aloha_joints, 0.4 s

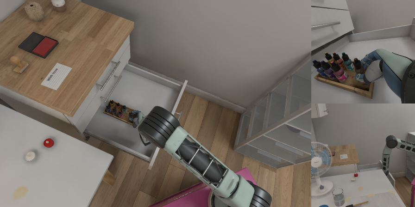R joints -36 62 -10 115 27 -55 73, 894 189 495, 59 55 -59, 69 -72 2, 22, tips 13 21 105, 20 55 105, 5 55 105, -8 36 47, -18 35 43. Camera 428 324 1631, 39 -24 -89, -37 -92 9
[-0.624, 1.086, -0.176, 2.002, 0.473, -0.964, 1.270, 0.27, 0.013, 0.021, 0.105, 0.020, 0.055, 0.105, 0.005, 0.055, 0.105, -0.008, 0.036, 0.047, -0.018, 0.035, 0.043]

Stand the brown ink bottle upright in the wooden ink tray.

[-0.624, 1.086, -0.176, 2.002, 0.473, -0.964, 1.270, 0.38, 0.014, 0.015, 0.105, 0.020, 0.061, 0.105, 0.006, 0.060, 0.106, -0.008, 0.036, 0.047, -0.018, 0.035, 0.043]
